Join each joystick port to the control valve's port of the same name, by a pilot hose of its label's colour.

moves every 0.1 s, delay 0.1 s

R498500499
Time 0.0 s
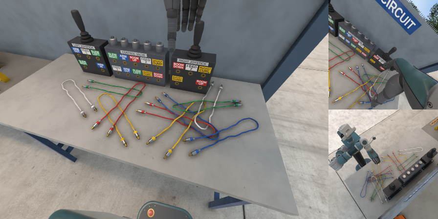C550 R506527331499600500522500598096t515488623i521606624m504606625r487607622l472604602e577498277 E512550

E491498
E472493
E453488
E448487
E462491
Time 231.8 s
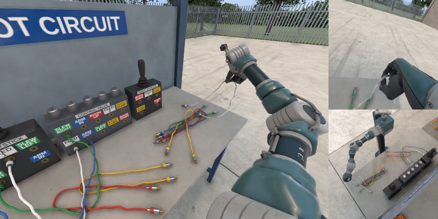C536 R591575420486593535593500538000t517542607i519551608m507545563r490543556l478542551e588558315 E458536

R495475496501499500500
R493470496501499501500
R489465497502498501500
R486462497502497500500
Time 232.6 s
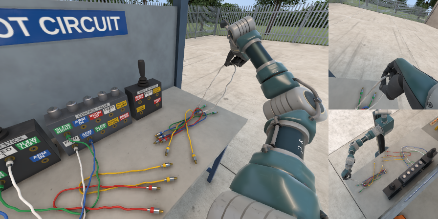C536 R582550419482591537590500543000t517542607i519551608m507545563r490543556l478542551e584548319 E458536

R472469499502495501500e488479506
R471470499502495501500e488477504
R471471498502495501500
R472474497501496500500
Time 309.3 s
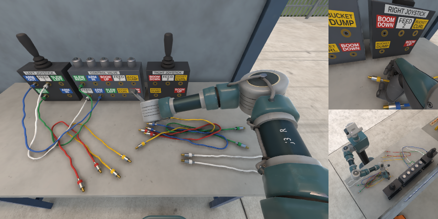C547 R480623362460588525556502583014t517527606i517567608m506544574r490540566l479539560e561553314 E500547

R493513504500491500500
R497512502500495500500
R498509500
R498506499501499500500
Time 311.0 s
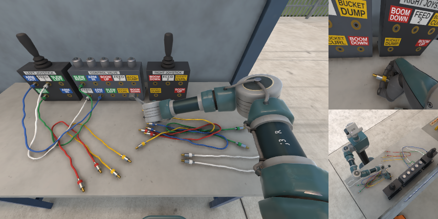C547 R477629364458588520545501589006t517532606i518562608m506544574r490540566l479539560e561556314 E500547

Rt500501499i500497499
Rt502514493i503486492m500500498r500500498l500500498
Rt503524485i505477484m500500497r500500497l501500497
R499498499t504529480i506474479
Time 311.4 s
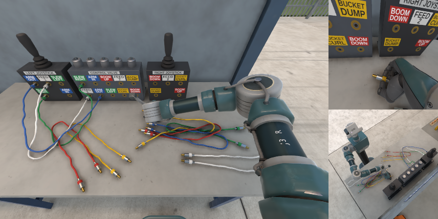C547 R477629364458588520545501589003t517533606i519559608m506544574r490540565l479539559e561556314 E500547

R499495498499501500500m500500497r500500497l501501497
R500490498499504501500i506474479m500500497r500500497
R501488498498507501500m500500497l501500498
R503488499497511501500m500500497r500500497l500500498
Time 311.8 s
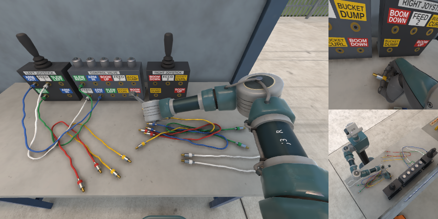C547 R477627364457588520547503588001t517535606i518559608m506544570r490540561l479540556e561555314 E500547

R505488500496515502500
R507490502495519504500i507473478m500500497r500501497l500500498
R508492502495522505500
R508493502495524505500m501500497l500501498
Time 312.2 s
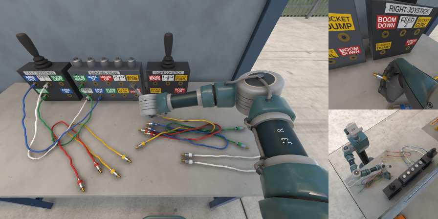C547 R479622364459588524564509577001t517535606i518559608m506544566r490540558l479540553e560553314 E500547

R507493503495526506500
R507494504495527507500m500501498r499501499
R508496505496526507500
R507497507497526507500r500501499l500501499
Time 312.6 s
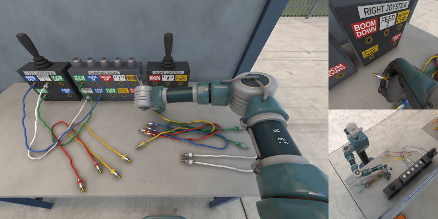C547 R483619366461586532585521547001t517535606i518559608m507544563r490541557l478541552e556555315 E500547

R506498509497525508500
R504500511498522507500
R501501512499518506500
R498502511500513504500
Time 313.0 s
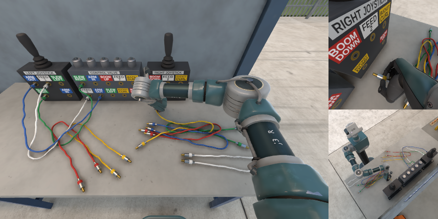C547 R486619371464584542593533514001t517535606i518559608m506545563r490542556l478542551e553558315 E500547

R498502509500508503500
R499501504500504501500
R500500501
R499499499501500500500
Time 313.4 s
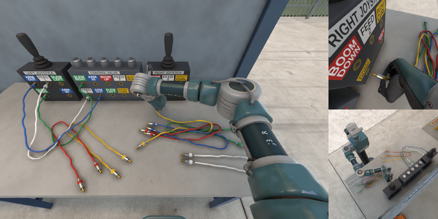C547 R486620375467582546593537501001t517535606i518559608m506545563r490542556l478542551e550560316 E500547

hold
hold
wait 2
R499501503497500500500
R499502507495501500500
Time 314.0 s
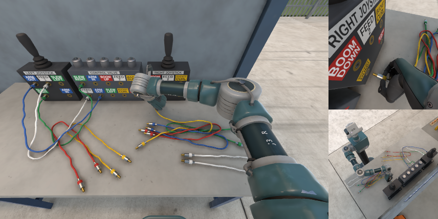C547 R486619375467582547593537501001t517535606i518559608m506545563r490542556l478542551e550560316 E500547

R499502508495501500500
R498500507497500500500
R499499505
R499499505
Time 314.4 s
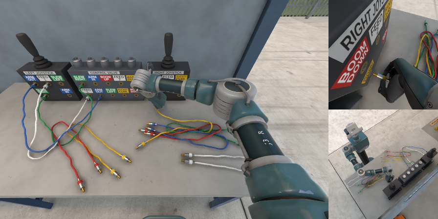C547 R486620378467585541593537498001t517535606i518559608m506545563r490542556l478542551e547560316 E500547

R499499504
R499499503
R499499501
R499500500
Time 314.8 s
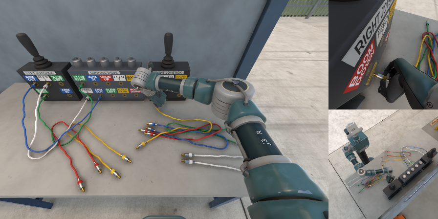C547 R486620380467585541593537498001t517535606i518559608m506545563r490542556l478542551e546560316 E500547

hold
hold
hold
R499498500500499500500
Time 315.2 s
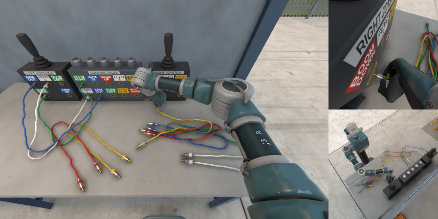C547 R486620381467585541593537498001t517535606i518559608m506545563r490542556l478542551e545560316 E500547

R500496501
R500496501500498500500
R500496502
R499496504t505528479i507471477r499501500
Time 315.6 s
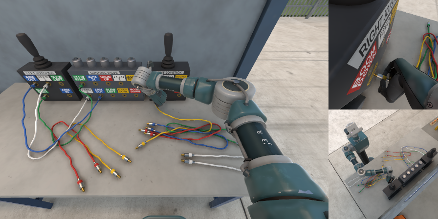C547 R486620381466585540593537500001t517536606i518559608m506545563r490542556l478542551e546560316 E500547

R498496507
R497497510
R496497511
R496496514
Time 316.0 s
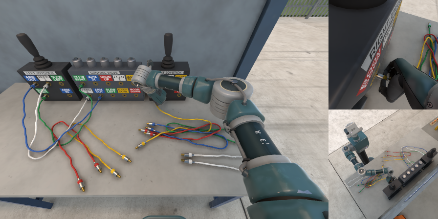C547 R486619383466585540593537500001t516537606i518561609m506545563r490543556l478542551e544559317 E500547

R496496515
R496497514501499500500
R496497511
R498497511
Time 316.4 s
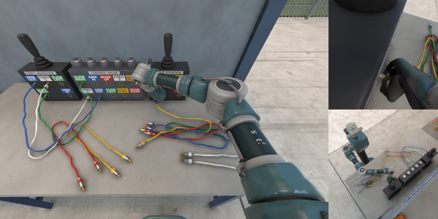C547 R485619387466585540593537500000t514539605i518563609m506545563r490543556l478542551e541560318 E500547

R499497509t508524482i508467476
R499498505
R500498501
R499499501
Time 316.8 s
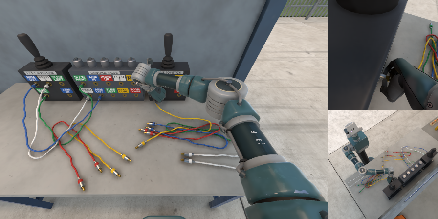C547 R485619387466585540593537500000t514539605i517563609m506545563r490543556l478542551e541560317 E500547

hold
hold
R499499500i507469478
R500499498t506517488i506474484m500500502r500499502l500499501
R500499498t504503498i502489494m500500506r500498506l501498506
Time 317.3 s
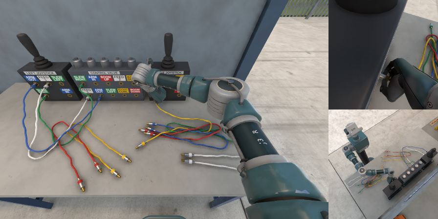C547 R485619386466585540593537500000t514539605i518563609m506545563r490543556l478542551e542559317 E500547

R499498497t503492501i500501498m500497509l501498505
R498493496t503490502i500504499m500499508r500498507l501499507
R499486494t502490502m500499504r500499505
R502478489t501495501i500502500m500500502
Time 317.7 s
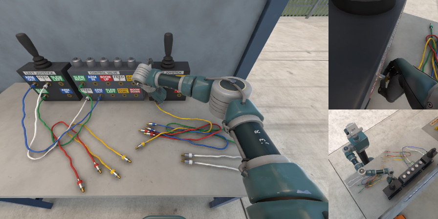C547 R486618384466585540593537501006t517533606i518564608m506543571r490541562l479539556e544559316 E500547

R507471484t500499500m500500502l500500501
R517467476500499499500t500501499i500499500
R527466469499498498500t499501499m500501501
R537472463498496496500
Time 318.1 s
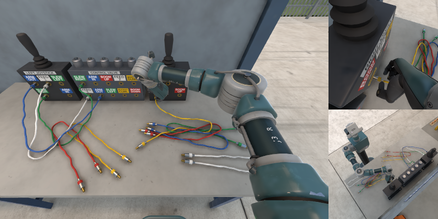C547 R489607378466585540593537501011t518528607i518566608m506543574r490540566l478539559e552553316 E500547

R544478461498494494500
R548487460497492493500
R550494460497491492500
R551500460497490491500
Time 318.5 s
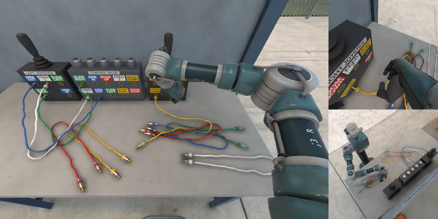C547 R507598363469588536595531508011t517528606i518565608m506544574r490540566l478539559e572546310 E500547

R552504461497490491500
R552508462497491491500
R551511463498491490500
R551514464498491490500
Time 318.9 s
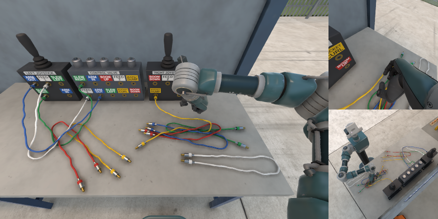C547 R529599347475592529596519521011t517528606i518565608m506544574r490540566l478539559e592545298 E500547

R550516465498491491500
R550519466499492492500
R548522467499493493500e537509447
R543525470499495494500e531510449
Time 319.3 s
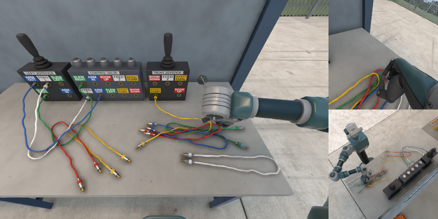C547 R551606332484595525594508533011t517528606i518565608m506544574r490540566l478539559e609548280 E500547

R535525476500497496500e523512455
R523522484500498498500e514511468
R512517491e507507482
R504510496
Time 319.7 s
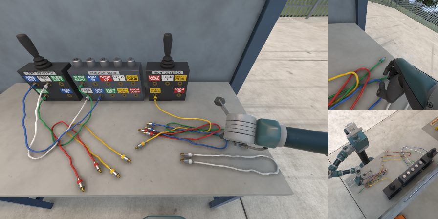C547 R566616323488596523592502538011t517528606i518565608m506544574r490540566l478539559e619553263 E500547

hold
hold
hold
R498500501500499499500
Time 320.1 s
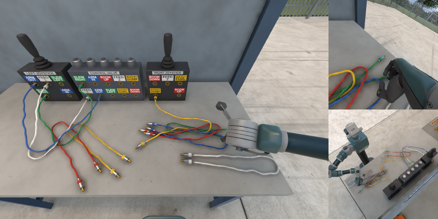C547 R568619322488597523592502538011t517528606i518565608m506544574r490540566l478539559e619554261 E500547

R498501502500496499500
R497502504500493500500
R496504505500490500500
R495507507500486500500
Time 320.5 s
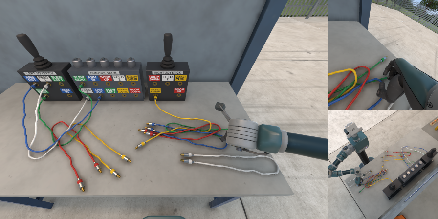C547 R567620323487597522589502545011t517528606i518565608m506544574r490540566l478539559e619554261 E500547

R494509508501484500500
R494511508501484500500
R495513507500486500500
R497513504500489500500
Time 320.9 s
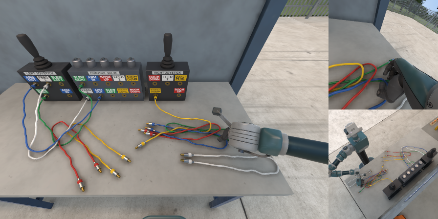C547 R565624327483597519577502563011t517528606i518565608m506544574r490540566l478539559e620555258 E500547

R498512501500492500500
R499509499
R499506499501498500500
hold
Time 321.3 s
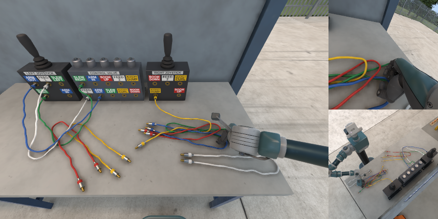C547 R564629327481597517571502571011t517528606i518565608m506544574r490540566l478539559e621556257 E500547

R499500499500500500500
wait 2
R499500499
R499501499
hold
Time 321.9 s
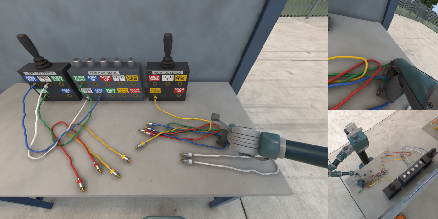C547 R564630328481597517570501571011t517528606i518565608m506544574r490540566l478539559e621556257 E500547

hold
R499499499t500502500i500497500
R499498499t500504500i500495500
Rt500504500
Rt500504500i500495500
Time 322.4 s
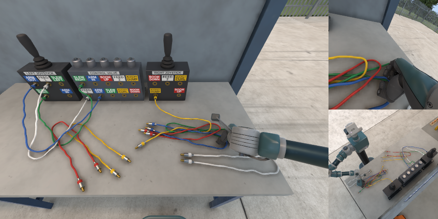C547 R564630327481597517570502571007t517531606i518562608m506544574r490540566l478539559e621556257 E500547

Ri500495500
Rt500502500i500495500
Rt500502500i501495500
Rt500503500i501495500
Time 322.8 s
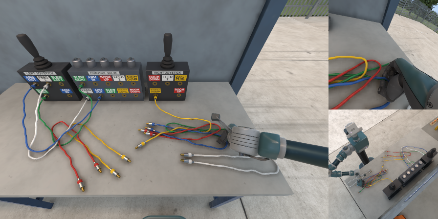C547 R564630328481597517570502571001t517534606i518557608m506544574r490540566l478539559e621556257 E500547

Rt500503500i501495499
Rt500504500i500495499
R499499499i500494498
Rt500500499i500499499
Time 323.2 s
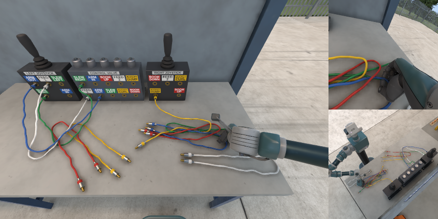C547 R564630328481597517570502571000t518536607i519554609m506544574r490540566l478539559e621556257 E500547

Rt500504497i501495497m500500499
Rt501508496i502492495m500500497r500500497l501500498
Rt501511494i502489493
Rm500500497l501500497
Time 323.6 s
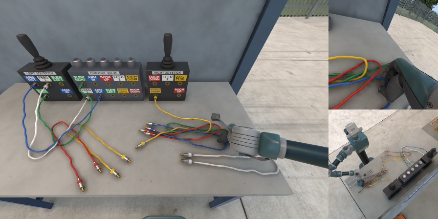C547 R564629327481597517570502571000t518536607i520553608m506544572r490540564l479539558e621556257 E500547

Rm500500497r500500497l501500497
Rm500500497
Rt501512494i501488493m500500497r500500497l500500498
Rt501515491i501485490m500500497r500501497l500500498
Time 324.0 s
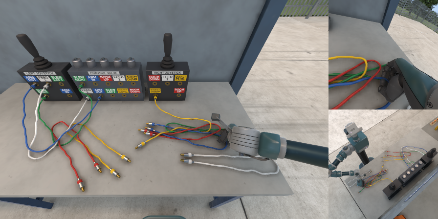C547 R564629327481597517570502571000t518536606i521553608m506544569r490540561l479539555e621556257 E500547

Rt501516491m500500497l500500498
R499498499m500500497r500501497l500501498
R499497499m500500497l500501498
R500494499m500501498r500501498
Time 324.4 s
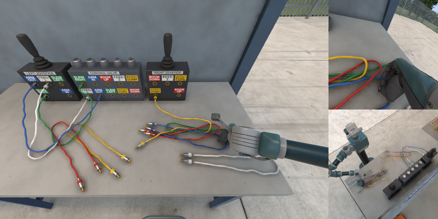C547 R564629327481597517570502571000t518537606i519553608m506544565r490541558l479540553e621556257 E500547

R501492500l500501499
R503491500m500501499r500501499l500501499
R504491500r500501499l500501499
R503494499
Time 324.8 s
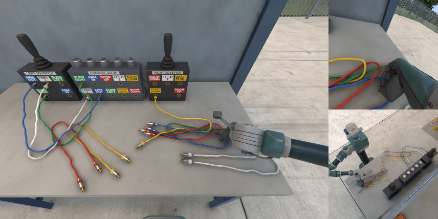C547 R566626328481597517570501571000t518537606i519553608m506545563r490542556l478541551e621556255 E500547

Rr500501499
hold
R499499500
hold
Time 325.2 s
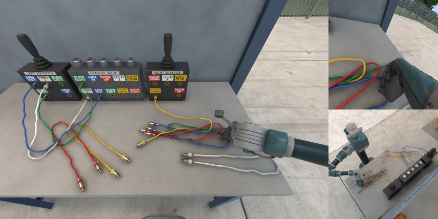C547 R566625328481597517570502571000t518537606i519553608m506545563r490543556l478542551e622555254 E500547

R500499499
R501498499500502500500
R504497499500504500500
R508496500501507500500
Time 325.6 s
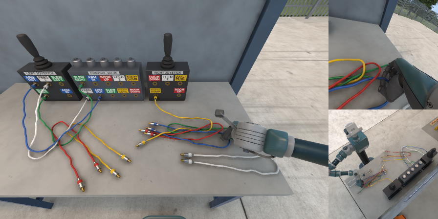C547 R567625328481597517572502570000t518537606i519553608m506545563r490543556l478542551e622555254 E500547

R512496499501509500500
R516495500501511501500
R522495500500513501500
R527496501501515500500
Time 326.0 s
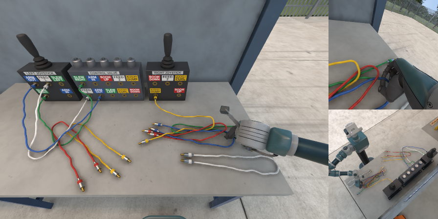C547 R573623328483596521581502559000t518537606i519553608m506545563r490543556l478542551e622555252 E500547

R531498501501515500500
R534498502502514500500
R535499502502513501500
R536499502502512501500
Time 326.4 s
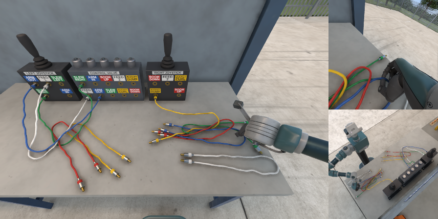C547 R587623329487596526591501541000t518537606i519553608m506545563r490543556l478542551e623555247 E500547

R536499502501511500500
R536499502501510500500
R536499502502509500500
R535499503503509500500
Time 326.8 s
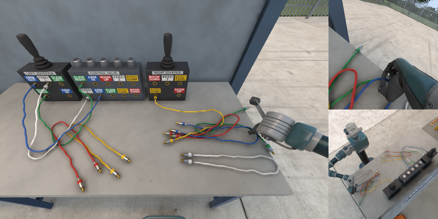C547 R602623331490595529596502527000t518537606i519553608m506545563r490543556l478542551e624555242 E500547

R532499502502508500500
R527499502502507500500
R521499501501505500500
R513499500501504500500
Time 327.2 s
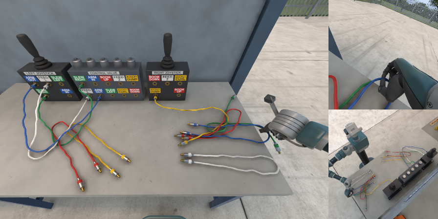C547 R615623332493594533599502517000t518537606i519553608m506545563r490543556l478542551e624555238 E500547

R507499500i503484489
hold
hold
hold
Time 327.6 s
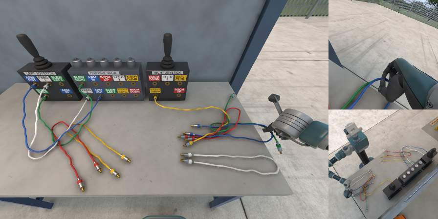C547 R618623333494594533599502514000t518536606i519553608m506545563r490543556l478542551e624555237 E500547

hold
R496499499
R493499499
R486499500
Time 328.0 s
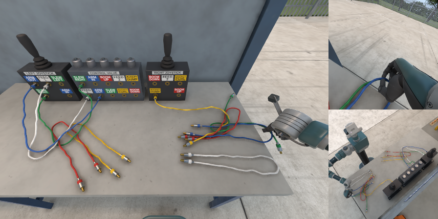C547 R618623333494594533599502514000t518537606i519553608m506545563r490543556l478542551e624555238 E500547

R480500500499500500500
R473500500498499500500
R467500500
R463500499499498499500
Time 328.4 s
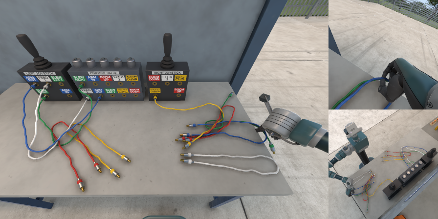C547 R609623333493595532599502515000t518537606i519553608m506545563r490543556l478542551e624555242 E500547

R461501499498497499500
R461502499498496500500
R461502498498495500500
R461501497498492500500
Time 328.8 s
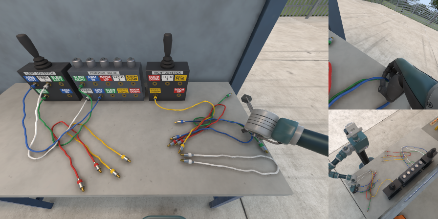C547 R593624333493595530598501519000t518537606i519553608m506545563r490543556l478542551e622556250 E500547

R462500497498489500500
R467500496499488500500e496499512
R471500496499488500500
R479500497499491500500
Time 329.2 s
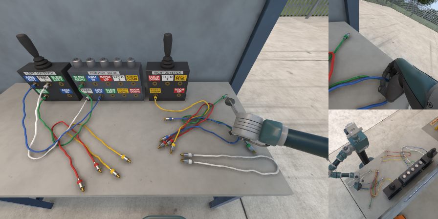C547 R578624331489596526594502534000t518537606i519553608m506545563r490543556l478542551e620557258 E500547

R486501498499494500500
R493500499
hold
hold
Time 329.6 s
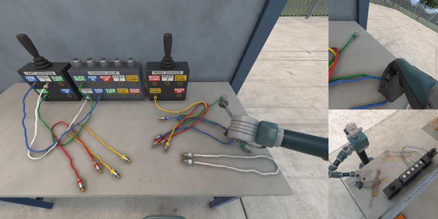C547 R574625331487596524591502541000t518537606i519553608m506545563r490543556l478542551e620557260 E500547

R498501499
R497503499500500499500
R495506499499500499500
R495508500498500499500
